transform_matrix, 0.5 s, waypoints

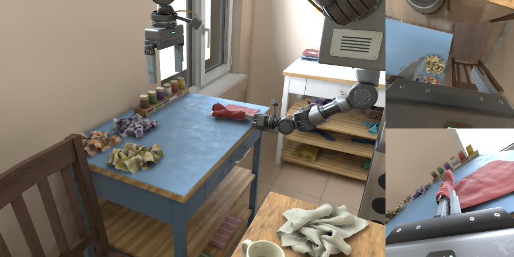R 485 -169 788, 100 3 0, 3 -94 -33, 5. L 468 427 1137, 0 0 -100, 0 100 0, 110. Base. Camera -41 1144 1385, 46 -78 -43, -86 -51 -1
right matrix: 0.007 0.031 1.000 0.485 -0.333 -0.943 0.031 -0.169 0.943 -0.333 0.004 0.788; gripper: 0.005
left matrix: -1.000 0.000 0.000 0.468 0.000 1.000 0.000 0.427 0.000 0.000 -1.000 1.137; gripper: 0.110
base: 0.000 0.000 0.000

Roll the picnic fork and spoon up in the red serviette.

right matrix: 0.027 0.037 0.999 0.485 -0.641 -0.767 0.046 -0.173 0.767 -0.641 0.003 0.788; gripper: 0.000
